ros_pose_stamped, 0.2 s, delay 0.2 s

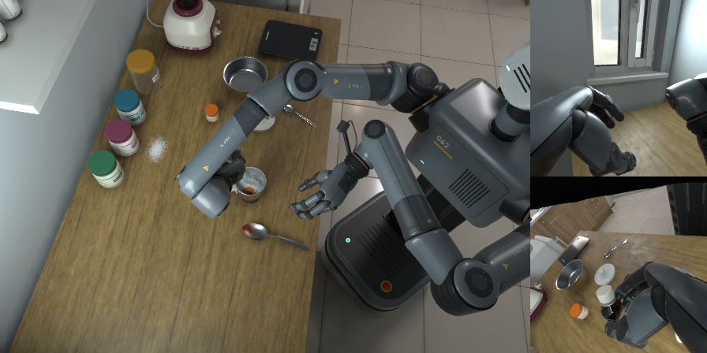R 528 -434 920, -6 -89 -46, -89 26 -39, 24, tips 17 26 123, 25 68 124, 6 65 125, -13 42 57. L 463 -171 1023, 56 -41 -72, -76 -59 -26, 49, tips 17 -14 123, 27 -80 125, 6 -79 124, -13 -40 67. Camera 783 83 1920, -28 -35 -89, -81 58 3
right_pose: {position: {x: 0.5279, y: -0.4339, z: 0.9199}, orientation: {x: 0.429, y: -0.738, z: 0.431, w: 0.293}}
right_gripper: {position: 0.0243}
right_thumb: {thumb_x: 0.0167, thumb_y: 0.0260, thumb_z: 0.1231}
right_index: {index_x: 0.0255, index_y: 0.0683, index_z: 0.1240}
right_middle: {middle_x: 0.0056, middle_y: 0.0653, middle_z: 0.1245}
right_ring: {ring_x: -0.0135, ring_y: 0.0423, ring_z: 0.0571}
left_pose: {position: {x: 0.4632, y: -0.1709, z: 1.0225}, orientation: {x: 0.811, y: -0.450, z: 0.372, w: 0.046}}
left_gripper: {position: 0.0492}
left_thumb: {thumb_x: 0.0169, thumb_y: -0.0140, thumb_z: 0.1235}
left_index: {index_x: 0.0266, index_y: -0.0800, index_z: 0.1249}
left_middle: {middle_x: 0.0056, middle_y: -0.0795, middle_z: 0.1241}
left_ring: {ring_x: -0.0131, ring_y: -0.0404, ring_z: 0.0668}

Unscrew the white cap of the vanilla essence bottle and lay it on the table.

right_pose: {position: {x: 0.5370, y: -0.3324, z: 0.9245}, orientation: {x: 0.294, y: -0.812, z: 0.420, w: 0.279}}
right_gripper: {position: 0.0092}
right_thumb: {thumb_x: 0.0203, thumb_y: 0.0576, thumb_z: 0.1111}
right_index: {index_x: 0.0246, index_y: 0.0543, index_z: 0.1200}
right_middle: {middle_x: 0.0056, middle_y: 0.0471, middle_z: 0.1165}
right_ring: {ring_x: -0.0133, ring_y: 0.0415, ring_z: 0.0576}
left_pose: {position: {x: 0.4631, y: -0.1709, z: 1.0228}, orientation: {x: 0.811, y: -0.450, z: 0.373, w: 0.046}}
left_gripper: {position: 0.0495}
left_thumb: {thumb_x: 0.0170, thumb_y: -0.0137, thumb_z: 0.1235}
left_index: {index_x: 0.0265, index_y: -0.0802, index_z: 0.1249}
left_middle: {middle_x: 0.0056, middle_y: -0.0797, middle_z: 0.1242}
left_ring: {ring_x: -0.0131, ring_y: -0.0409, ring_z: 0.0666}
